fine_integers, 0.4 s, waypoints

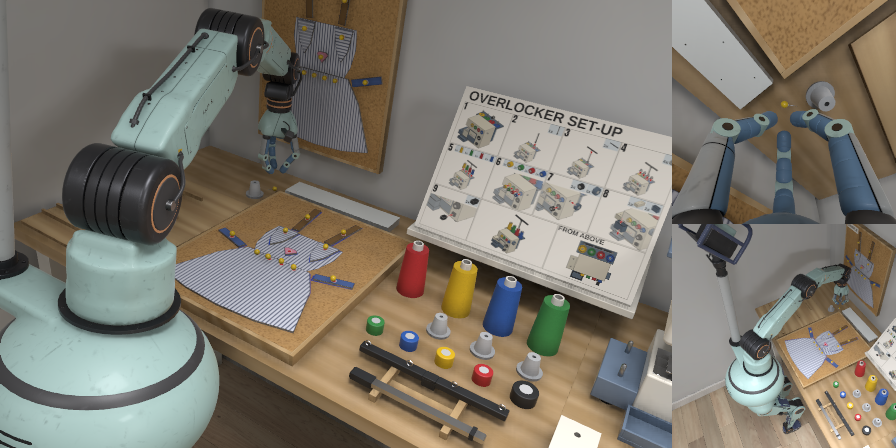R 617 197 44, -1 0 -100, -36 93 0, 18, tips 0 -17 146, 15 8 147, -15 9 146. Base. Camera -525 -574 668, 78 40 -49, 50 -86 9
61719,19700,4418,5759,-30772,-6,1825,0,-1734,14649,1479,839,14664,-1473,853,14648,0,0,0

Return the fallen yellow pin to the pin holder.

61669,19673,1099,10843,-29433,19,1832,0,-1651,14592,1519,846,14620,-1449,881,14603,8,0,-1
